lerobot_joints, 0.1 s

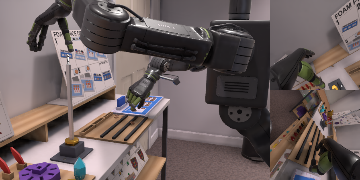R joints 49 57 -66 130 56 -52 -19, 395 -118 49, 39 -4 -92, 15 99 1, 18, tips 17 24 107, 17 70 107, 6 43 74, -10 40 66, -21 39 59. L joints 101 40 -71 91 71 -92 47, 563 190 324, 0 0 -100, -100 0 0, 96, tips 15 12 123, 21 -106 124, 4 -106 125, -13 -107 122, -28 -104 102. Torso joints 356. Base. Camera 45 958 395, 30 -93 -22, -95 -31 1
{"right_j1.pos": 49.0, "right_j2.pos": 57.5, "right_j3.pos": -65.5, "right_j4.pos": 130.2, "right_j5.pos": 55.9, "right_j6.pos": -52.5, "right_j7.pos": -18.7, "right_grip.pos": 19, "right_thumb_x.pos": 17.2, "right_thumb_y.pos": 23.9, "right_thumb_z.pos": 106.6, "right_index_x.pos": 16.9, "right_index_y.pos": 70.0, "right_index_z.pos": 107.5, "right_middle_x.pos": 6.5, "right_middle_y.pos": 43.5, "right_middle_z.pos": 74.4, "right_ring_x.pos": -9.9, "right_ring_y.pos": 39.7, "right_ring_z.pos": 66.4, "right_little_x.pos": -21.2, "right_little_y.pos": 39.1, "right_little_z.pos": 59.3, "left_j1.pos": 101.4, "left_j2.pos": 39.9, "left_j3.pos": -71.3, "left_j4.pos": 90.9, "left_j5.pos": 70.7, "left_j6.pos": -91.9, "left_j7.pos": 47.5, "left_grip.pos": 100, "left_thumb_x.pos": 15.0, "left_thumb_y.pos": 12.0, "left_thumb_z.pos": 123.1, "left_index_x.pos": 21.1, "left_index_y.pos": -105.6, "left_index_z.pos": 124.2, "left_middle_x.pos": 4.0, "left_middle_y.pos": -106.2, "left_middle_z.pos": 125.3, "left_ring_x.pos": -12.6, "left_ring_y.pos": -106.9, "left_ring_z.pos": 121.5, "left_little_x.pos": -28.2, "left_little_y.pos": -104.4, "left_little_z.pos": 102.2, "t1.pos": 355.8, "forward.pos": 0.0, "left.pos": 0.0, "turn_left.pos": 0.0}

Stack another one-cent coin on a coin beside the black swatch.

{"right_j1.pos": 49.3, "right_j2.pos": 48.5, "right_j3.pos": -68.1, "right_j4.pos": 129.1, "right_j5.pos": 49.0, "right_j6.pos": -56.0, "right_j7.pos": -18.3, "right_grip.pos": 19, "right_thumb_x.pos": 17.3, "right_thumb_y.pos": 23.9, "right_thumb_z.pos": 106.6, "right_index_x.pos": 16.8, "right_index_y.pos": 70.1, "right_index_z.pos": 107.4, "right_middle_x.pos": 6.5, "right_middle_y.pos": 43.5, "right_middle_z.pos": 74.5, "right_ring_x.pos": -10.0, "right_ring_y.pos": 39.7, "right_ring_z.pos": 66.6, "right_little_x.pos": -20.8, "right_little_y.pos": 39.1, "right_little_z.pos": 58.6, "left_j1.pos": 101.4, "left_j2.pos": 40.0, "left_j3.pos": -71.2, "left_j4.pos": 90.9, "left_j5.pos": 70.7, "left_j6.pos": -91.9, "left_j7.pos": 47.5, "left_grip.pos": 100, "left_thumb_x.pos": 15.0, "left_thumb_y.pos": 11.9, "left_thumb_z.pos": 123.1, "left_index_x.pos": 21.1, "left_index_y.pos": -105.6, "left_index_z.pos": 124.2, "left_middle_x.pos": 4.0, "left_middle_y.pos": -106.2, "left_middle_z.pos": 125.3, "left_ring_x.pos": -12.6, "left_ring_y.pos": -106.9, "left_ring_z.pos": 121.5, "left_little_x.pos": -28.2, "left_little_y.pos": -104.3, "left_little_z.pos": 102.2, "t1.pos": 355.8, "forward.pos": -0.1, "left.pos": 0.2, "turn_left.pos": 0.0}
